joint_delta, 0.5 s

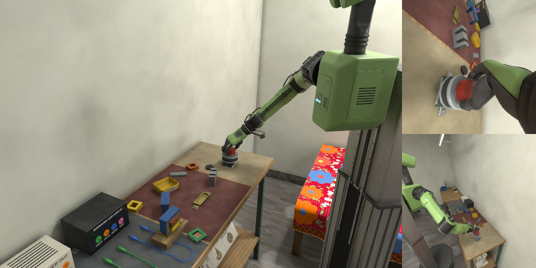R joints -43 65 88 -4 25, 315 -545 86, 20 -46 -87, 89 45 -3, 52, tips 15 13 124, 24 80 126, 6 80 125, -10 41 61. Torso joints 833. Camera 623 892 816, -9 -91 -40, -99 11 -1

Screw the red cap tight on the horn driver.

R629390590054674485t500513499i499494499m500493499r500501495
